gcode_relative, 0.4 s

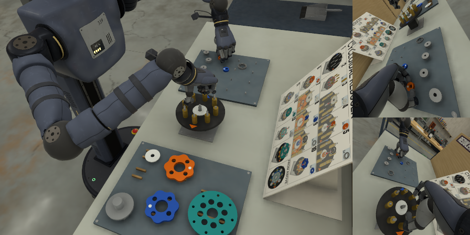R 522 -29 122, 1 0 -100, 24 97 0, 32, tips 15 15 108, 16 79 109, 6 44 69, -10 41 61, -22 40 55. L 431 332 -2, 0 0 -100, -63 77 0, 11, tips 17 -27 106, 18 -63 108, 6 -44 75, -10 -40 66, -21 -39 59. Base. Camera 830 -571 707, -41 55 -73, 85 51 -9

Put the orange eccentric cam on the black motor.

T1 G91 G1 X-0.3 Y0.3 Z11.8 A0.0 B0.0 C0.0 S31.5
T1 M100 (middle) 0.0 -0.3 2.9
T1 M100 (ring) 0.1 0.1 1.0
T1 M100 (little) -0.2 0.2 1.4
T2 G91 G1 X0.0 Y0.0 Z0.0 A0.0 B0.0 C0.0 S0.0
T2 M100 (thumb) 0.1 -3.9 -1.6
T2 M100 (index) 1.1 2.5 -2.2
T2 M100 (middle) 0.1 0.1 -3.2
T2 M100 (ring) 0.0 0.0 -3.2
T2 M100 (little) 0.6 0.2 -2.2
